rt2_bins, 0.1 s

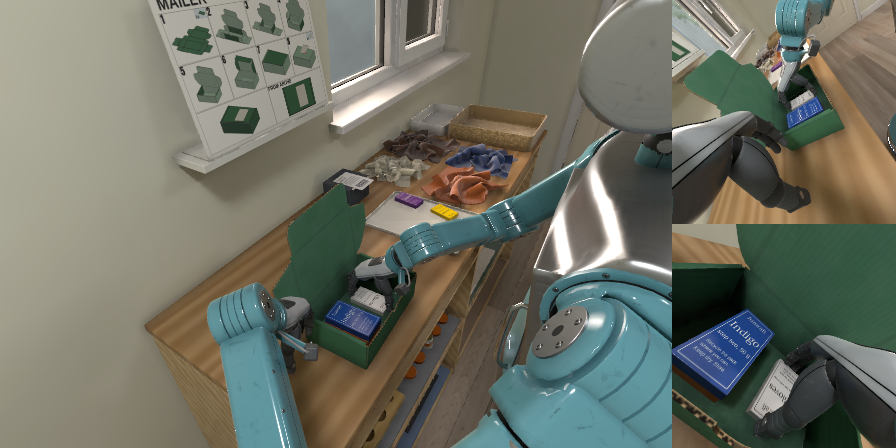R 454 -43 19, 0 0 -100, 100 4 0, 83, tips 15 -1 125, 21 96 126, 4 96 125. L 449 211 130, -1 0 -100, -37 93 0, 65, tips 15 -6 124, 21 -87 126, 4 -87 126. Base. Camera 130 499 686, 49 -65 -58, -82 -57 -6

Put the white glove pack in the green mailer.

0 128 128 128 128 128 128 74 127 114 129 129 138 128 128 133 128 128 128 128 128 128 128 81 128 128 128 128 128 128 128 128 128 128 128 128
